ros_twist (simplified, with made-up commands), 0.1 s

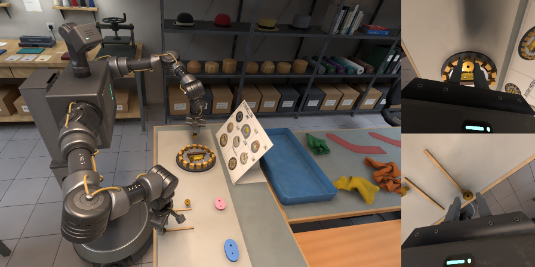R 333 -490 66, 0 0 -100, -48 -88 0, 35. L 554 16 122, -1 0 -100, 95 -31 -1, 25. Base. Camera 328 -964 904, 20 77 -61, 98 -20 7

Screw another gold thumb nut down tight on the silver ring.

right_twist: {linear: {x: 0.000, y: 0.000, z: 0.000}, angular: {x: 0.00, y: 0.00, z: 0.00}}
right_gripper: {position: 0.035}
left_twist: {linear: {x: 0.035, y: -0.070, z: -0.002}, angular: {x: 0.07, y: -0.01, z: 2.00}}
left_gripper: {position: 0.017}
cmd_vel: {linear: {x: 0.000, y: 0.000}, angular: {z: 0.00}}
